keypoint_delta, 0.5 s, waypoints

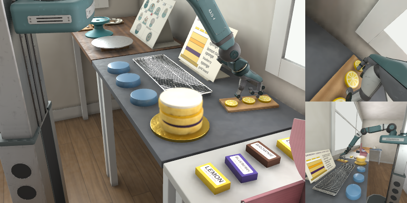R 373 580 1140, 0 100 0, 97 0 24, 40, tips 15 9 115, 16 85 116, 6 43 74. Camera 1469, -1 46 89, 100 1 0

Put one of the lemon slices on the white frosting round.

R500515500505501501497501499t500500500i500499500m500500500
